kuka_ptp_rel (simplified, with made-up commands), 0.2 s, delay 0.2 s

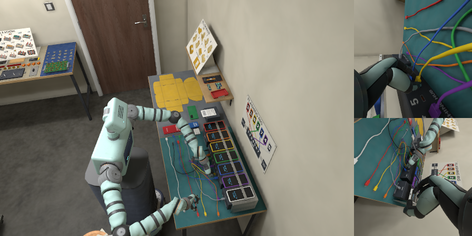R joints 53 81 -48 110 99 -44 -38, 530 -267 225, 56 -11 -82, 20 98 0, 11, tips 15 23 91, 14 56 92, 6 37 63. L joints 74 32 -86 69 60 -27 -9, 624 43 48, 56 16 -81, -20 98 5, 4, tips 13 -27 104, 14 -50 105, 5 -38 53. Torso joints 281. Base. Camera 524 -867 1635, -9 66 -75, 99 10 -3

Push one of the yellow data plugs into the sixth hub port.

R: GRIP(10.5)
L: GRIP(0.0)
L: SET_thumb({thumb_x 0.0, thumb_y -1.1, thumb_z -0.5})
L: SET_index({index_x 0.1, index_y 1.1, index_z -0.5})
